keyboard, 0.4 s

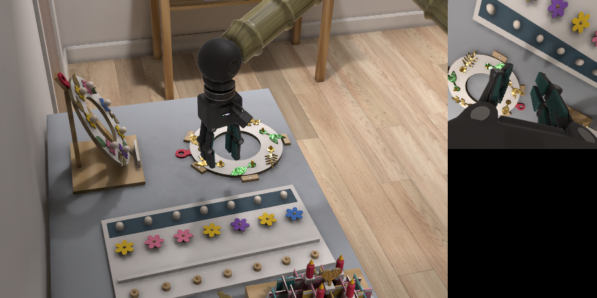R 0 866 1089, 1 100 1, -89 2 -45, 47. Camera 961, 1 62 79, 100 -1 0

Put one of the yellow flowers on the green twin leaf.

> a83 f1 s91 q18
